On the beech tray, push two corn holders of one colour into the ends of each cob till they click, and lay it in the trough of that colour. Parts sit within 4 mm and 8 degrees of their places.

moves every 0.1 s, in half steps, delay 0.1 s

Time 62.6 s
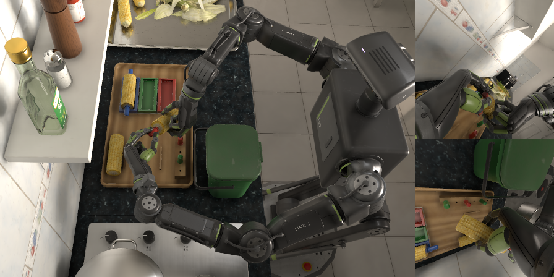C559 R486761423425565512542562434039t516523624i523577625m507577625r490543556l478542551e546724494 L475746399542507591590509458005t515464624i524447625m504441624r490457556l478458551e549757328

hold
L507496502495500503500
L507494504493500506500
L507494504491500506500
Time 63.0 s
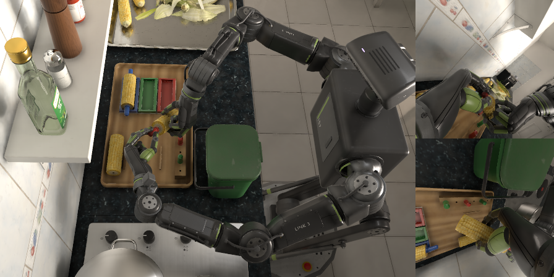C559 R486761423425565512543562434039t516523624i523577625m507577625r490543556l478542551e546724494 L475746400542508590590509458005t515464623i524447625m503441624r490457556l478458551e549757328

L507496504491498504500
L507498504t499480492m502517491
L508500506
hold
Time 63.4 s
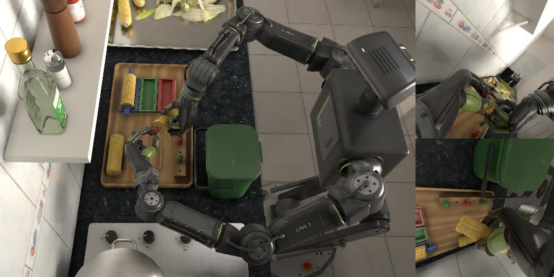C559 R486761423425565512542562434039t516523624i523577625m507577625r490543556l478542551e546724494 L475745400540514590590510458005t515464623i524447625m503441624r490457556l478458551e549756326

hold
Rt500531489i500484497
hold
Lt498485494i498505498m502514493
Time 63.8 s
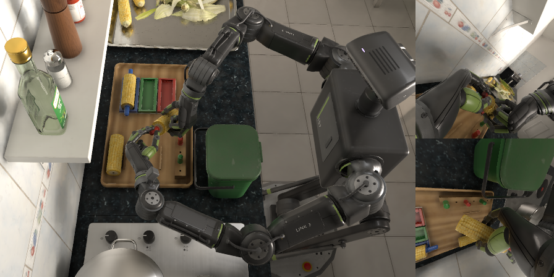C559 R486761423425565512542562434039t516523624i524577625m507577625r490543556l478542551e546724494 L476745400540514590590509458005t515464623i524447625m503441624r490457556l478458551e549756326

Lt499495498i499502499m501504498
Lt500501500i500499500m499499500
Lt500502500i501496500m498497500
Lt500504500i501495500m499496500
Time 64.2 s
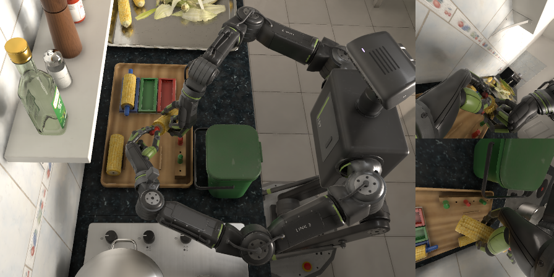C559 R486761423425565512542562434039t515523624i525577625m507577625r490543556l478542551e546724494 L476745400540514590590509458007t515465623i524447625m504440624r490457556l478458551e549756326

Li500496500
Li500495500r500501501l500500501
Rt504531489i498485497m498483495 Li500494501m502500501r500502504l501502503
L502498499499500502500t500502501i500494501m503499501l501503504
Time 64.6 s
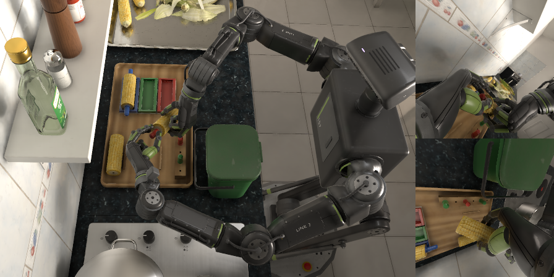C559 R486760422425565512542562434039t513523624i525577625m507578625r490543556l478542551e546724494 L476746401541514590590509458015t515469623i524442625m503436624r490457556l478458551e549756326

L502498501487500507500r500502506l500501503
Rt505531489i498485497 L505496505478500510500r500500504l500501502
L507494504472500511500r500500503l500500502
L506496507471500514500t500498500i499502500m501501500r500500504l501501505
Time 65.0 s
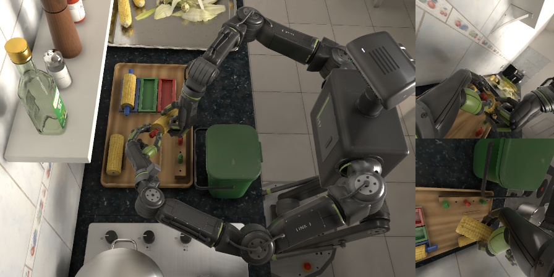C559 R486760422425565512542562434039t513523624i525577625m506577625r490543556l478542551e546724494 L476746401540523589590509457020t515471624i524436626m506436625r490460562l478460555e549753326

L506494507472500513500i500501500r500500502l500500502
L506496507474500513500t500499500r500500502l500500502
L505496503484500508500r500500501l500500501
hold
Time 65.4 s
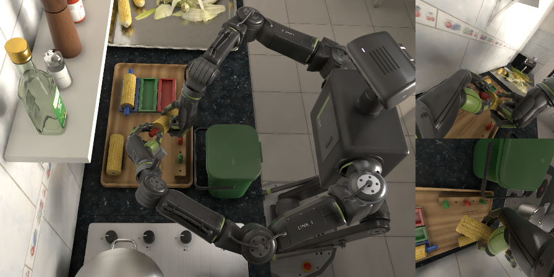C559 R486760422425565512542562434039t514523624i524577625m506577625r490543556l478542551e546724494 L476746402537544582589509455018t515469624i524437626m507436625r490459565l478461558e548747324

L502498501498500501500
L502498501t500495500i500506500m500505500
hold
Lt500495500i499507500m500505500
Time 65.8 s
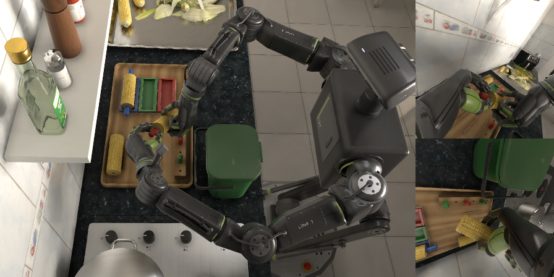C559 R486760422425565512542562434039t514523624i524577625m506577625r490543556l478542551e546724494 L476747402536547580589508455016t515469624i524438626m507437625r490459566l478461559e548746325

Lt500500499i499507500m499500500
Rt505531489i498484497m500484495 Lt500500499i500507499
Lt501493498i500503498m499504498
Lt502481495i498506497m500510496r500500498l501500498
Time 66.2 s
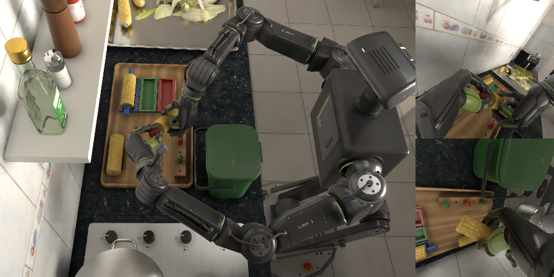C559 R486760422425565512542562434039t514523624i524577625m506577625r490543556l478542551e546724494 L476746402536547580589508455009t515467624i524447626m506439626r490459566l478461559e548746324

Lt503472489i497509495m500515493r500500497
L505498503t502473488i497510495m499517492l501499497
L506502507m499519491r500500497
L507508513499502498500t501476489r500500497l501500498
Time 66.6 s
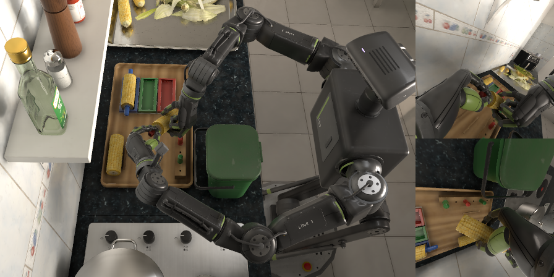C559 R486760422425565512542562434039t515523624i524577625m506577625r490543556l478542551e546724494 L476747402536547580589508455001t517461623i522451623m507439626r490460563l479461557e548746324

L511516518501504498500l500500498
L512520524501504498500t501475489m496519491r500500497l500500498
Rt500530490 L516524529
L519524532499504496500t502475489r500499497l500499498
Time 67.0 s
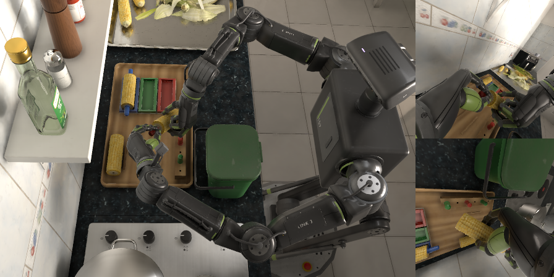C559 R486762423425565513543562434039t519524624i525578625m507577625r490543556l478542551e546724494 L477749404537546581589508454001t516461623i521452623m510439626r490460561l479460555e548747326

L520524528
L516518521
L515516519t503474488m497517493r499499498l500499498
L515512517
